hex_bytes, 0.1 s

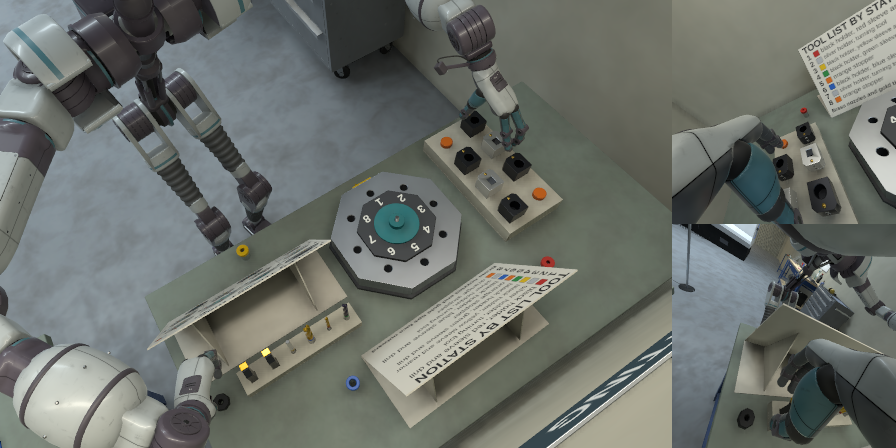R -327 1004 146, 3 100 0, -12 0 99, 44, tips 22 26 153, 34 90 154, 9 90 155. L 314 972 763, 0 100 -1, -71 1 70, 119, tips 21 14 152, 30 -130 154, 6 -130 154. Base. Camera 1164, -6 89 46, 100 7 0

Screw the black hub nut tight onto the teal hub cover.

8347F28F47F38057CEA16800800800800800800800800800800800800800800800000800800800800800800800800800800800800
